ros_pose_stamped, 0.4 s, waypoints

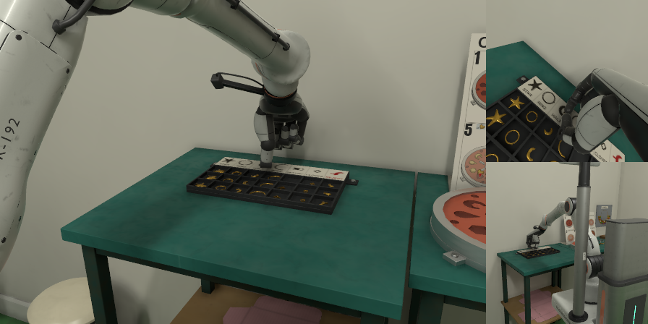R 771 106 870, -2 7 -100, 92 40 1, 0, tips 25 56 154, 26 78 156, 9 64 89, -14 61 79, -31 59 72. Base. Camera 16 -345 1198, 78 53 -34, 56 -83 -2
pose: {position: {x: 0.7713, y: 0.1061, z: 0.8696}, orientation: {x: -0.546, y: -0.837, z: -0.024, w: 0.028}}
gripper: {position: 0.0000}
thumb: {thumb_x: 0.0248, thumb_y: 0.0559, thumb_z: 0.1542}
index: {index_x: 0.0265, index_y: 0.0780, index_z: 0.1560}
middle: {middle_x: 0.0094, middle_y: 0.0642, middle_z: 0.0889}
ring: {ring_x: -0.0140, ring_y: 0.0613, ring_z: 0.0794}
little: {little_x: -0.0312, little_y: 0.0594, little_z: 0.0723}
base: {forward: 0.0000, left: 0.0000, turn_left: 0.000}

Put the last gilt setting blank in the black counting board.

pose: {position: {x: 0.7606, y: 0.0319, z: 0.8695}, orientation: {x: -0.535, y: -0.844, z: -0.022, w: 0.027}}
thumb: {thumb_x: 0.0247, thumb_y: 0.0587, thumb_z: 0.1522}
index: {index_x: 0.0268, index_y: 0.0742, index_z: 0.1539}
middle: {middle_x: 0.0094, middle_y: 0.0642, middle_z: 0.0888}
ring: {ring_x: -0.0142, ring_y: 0.0616, ring_z: 0.0791}
little: {little_x: -0.0302, little_y: 0.0584, little_z: 0.0728}
base: {forward: 0.0000, left: -0.0001, turn_left: 0.000}
